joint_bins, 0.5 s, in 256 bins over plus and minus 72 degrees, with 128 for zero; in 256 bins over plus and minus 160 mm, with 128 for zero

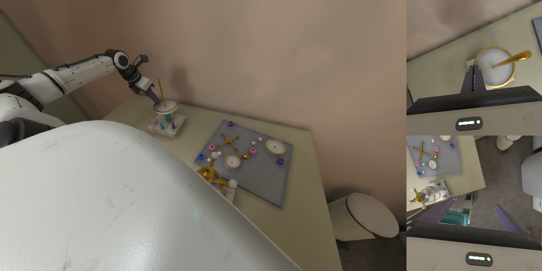R joints 157 38 -115 101 -37 102 -123, 325 -181 474, 0 0 -100, 0 -100 0, 128. L joints 119 105 -118 88 85 -65 -6, 390 663 143, 42 7 -91, 17 -99 0, 3. Torso joints 357. Base. Head 45 49. Camera 126 55 563, 47 46 -75, 70 -71 0

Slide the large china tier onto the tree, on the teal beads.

128 128 128 128 128 128 128 255 126 127 124 127 129 133 128 33 128 128 128 128 128 128
